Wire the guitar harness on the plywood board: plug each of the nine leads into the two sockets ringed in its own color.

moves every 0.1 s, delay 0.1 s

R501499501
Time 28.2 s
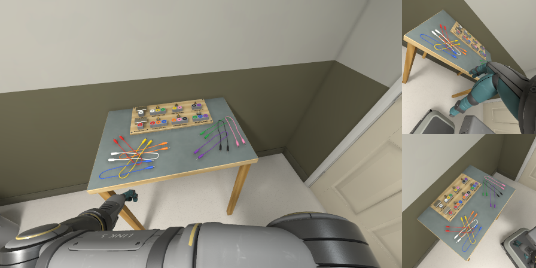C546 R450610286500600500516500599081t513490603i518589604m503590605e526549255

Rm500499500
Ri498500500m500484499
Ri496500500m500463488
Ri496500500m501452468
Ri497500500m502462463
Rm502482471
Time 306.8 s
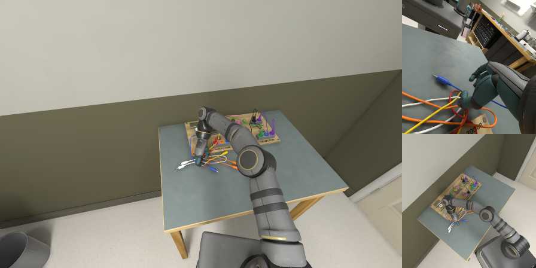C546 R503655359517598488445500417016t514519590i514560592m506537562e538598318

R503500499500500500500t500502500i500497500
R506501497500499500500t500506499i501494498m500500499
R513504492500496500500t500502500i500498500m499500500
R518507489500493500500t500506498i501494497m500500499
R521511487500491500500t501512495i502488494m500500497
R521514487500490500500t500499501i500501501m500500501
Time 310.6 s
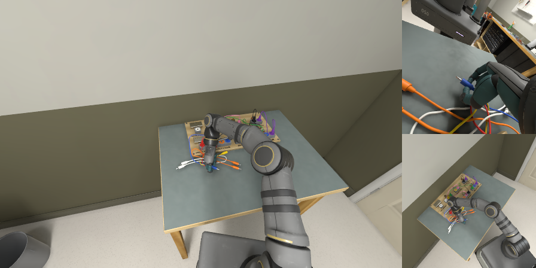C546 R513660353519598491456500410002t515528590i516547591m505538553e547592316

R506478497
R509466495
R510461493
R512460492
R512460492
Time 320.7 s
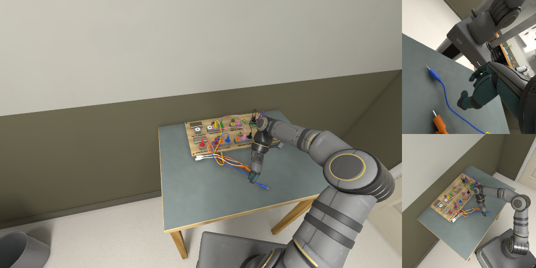C546 R550649337488599498466494406016t514519591i514560592m505536562e576574294

R474468521481535499500
R474472520480536499500
R475477520480536499500
R475481520480535499500
R475485520481535499500
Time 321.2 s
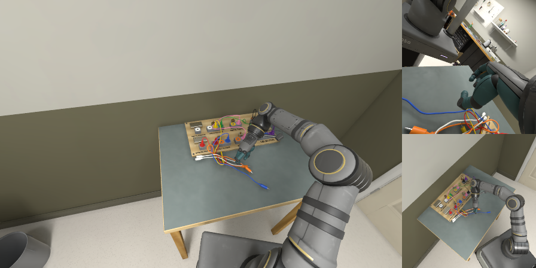C546 R538634346483596476423472443016t514519591i514560592m505536562e573577299

R475488520481535499500
R475492520481536498500
R475495520480536498500
R475498520480536499500
R475502519481536499500
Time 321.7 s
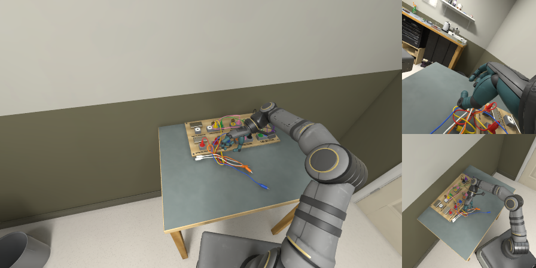C546 R526629354468587462406466501016t514519591i514560592m505536562e572577300

R475506519481536499500
R474509518481536498500
R474513518481536498500
R473518517481535498500
R473524516482535498500
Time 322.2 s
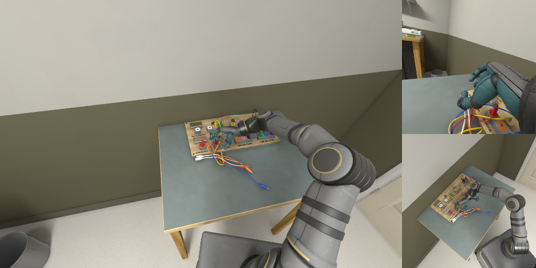C546 R514631363448575460422477558016t514519591i514560592m505536562e570573297

R474529514482534498500
R477532512485529498500
R480533508488523499500
R485527506493514499500
R490519503
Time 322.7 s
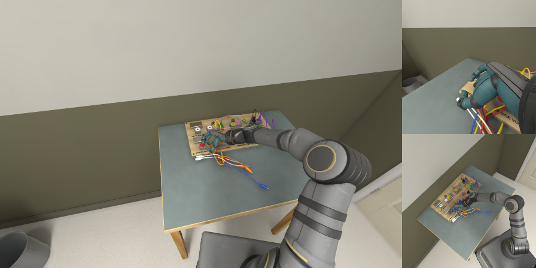C546 R502643370432567470458497591016t514519591i514560592m505536562e567571298

R495510501
hold
R500501500
hold
hold
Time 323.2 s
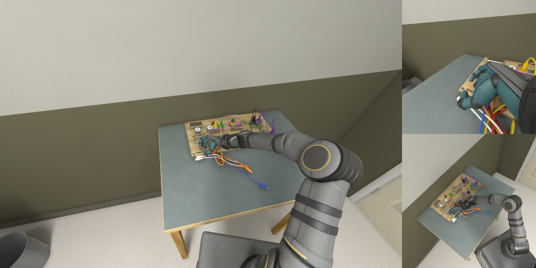C546 R499648371431567472463500593016t514519591i514560592m505536562e567574300

R501500496500500496500t499497500i499503500
R501501491501500490500t497491500i499509500
R501503484502499482500t499486505i499514505
R501505479502498477500t499484510i499517511
R501507479502498476500t501486512i500511512
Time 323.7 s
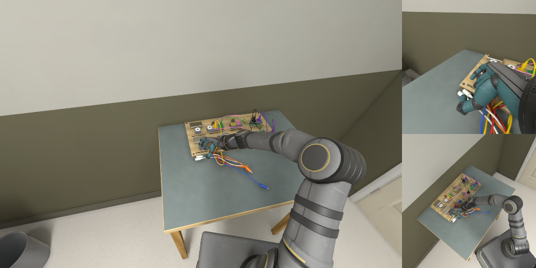C546 R500649367441576473463504593031t513509593i513570595m505536562e563569298

R501507482502499478500i500505507
R501505487502499484500t500496504i500502503
R501503491501499489500
Ri500501500
hold
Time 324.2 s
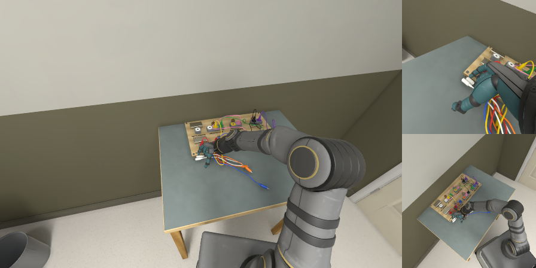C546 R501652360464589474463512592048t513498604i512581605m505536562e552560292

hold
hold
R500505501
R499510502
R499513502
R500511501
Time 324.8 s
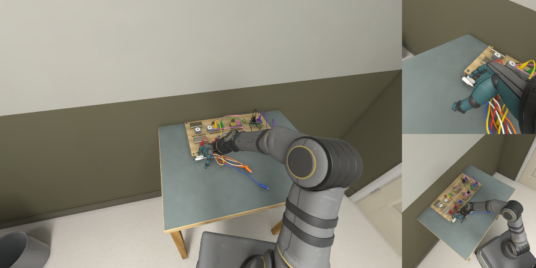C546 R501654361465590474463513592047t513498604i512580604m505536562e551561292

R501508499
R501506496
R502506495
R502506494i500501500
R503504492
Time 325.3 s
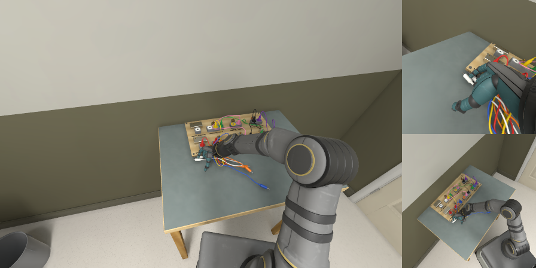C546 R501658360465590474463513592047t513498604i513580604m505536562e552562294

R503503489
R504502486
R505501486
R505499487i500499500
R504499489
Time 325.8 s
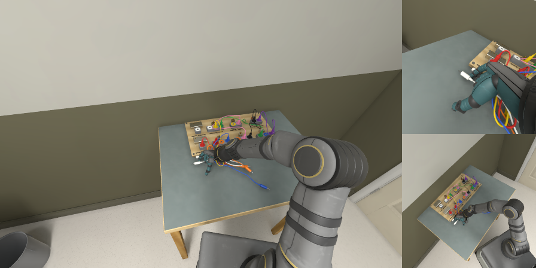C546 R502659356465590474463512592048t513498604i513582604m505536562e555561292

R503496494
R501491499
R501485502
R502482502
R502486501
